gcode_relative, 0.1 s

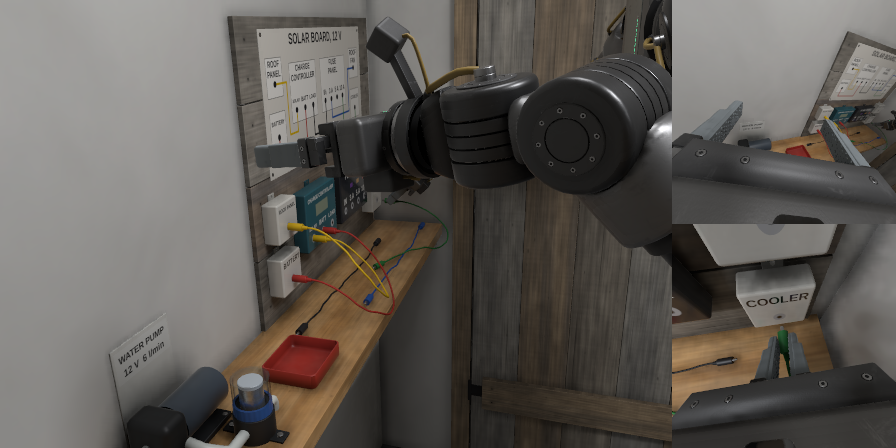R 665 -570 99, 72 -11 -69, 0 -99 16, 14. L 448 430 447, 90 -41 -15, -41 -91 -1, 110. Base. Camera 210 959 553, 36 -88 -31, -93 -36 -6

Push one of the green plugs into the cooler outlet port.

T1 G91 G1 X4.3 Y0.2 Z0.3 A0.0 B0.0 C0.3 S0.0
